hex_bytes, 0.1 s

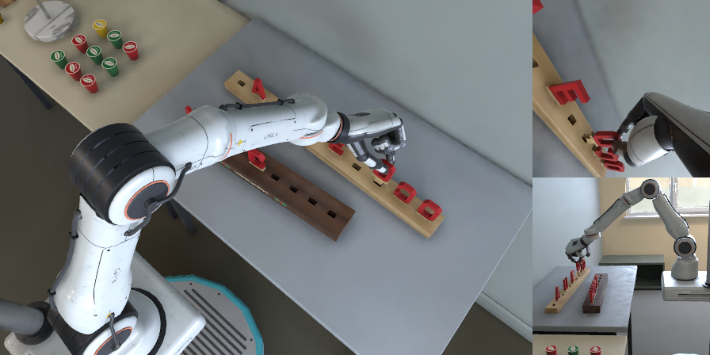R 266 903 471, 51 76 -40, 67 -6 74, 0, tips 21 53 176, 23 81 178, 9 62 94, -14 58 84, -30 58 75. Base. Camera 1035, -2 90 43, 100 2 0

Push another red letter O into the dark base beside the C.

800800800800800800FFF8008008008008008008008027F08018037F07FC8057F3800800800
